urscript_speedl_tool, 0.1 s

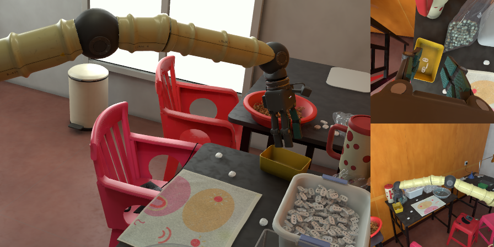R 339 642 1213, 30 93 -20, -55 0 -83, 56. Camera 764, 3 45 89, 100 -7 0

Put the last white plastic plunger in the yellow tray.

speedl(in_tool([-0.043, 0.084, -0.107, 0.00, 0.00, 0.00]), a=5)
rq_move(38)
